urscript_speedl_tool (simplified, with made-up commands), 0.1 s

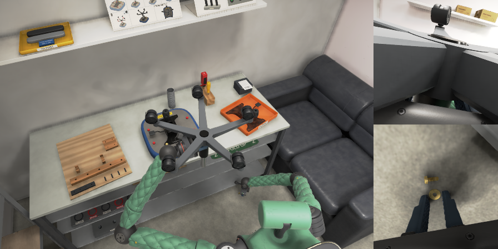R 464 2239 1160, 0 100 0, 31 0 95, 22. L 78 1016 819, 94 -7 34, 34 0 -94, 49. Base. Camera 2251, -2 74 67, 100 3 0

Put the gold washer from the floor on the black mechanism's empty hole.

right: speedl(in_tool([0.000, 0.000, 0.000, 0.00, 0.00, 0.00]), a=5)
right: rq_move(204)
left: speedl(in_tool([0.000, 0.000, 0.000, 0.00, 0.00, 0.00]), a=5)
left: rq_move(163)
set_base([0.000, 0.000, 0.00])
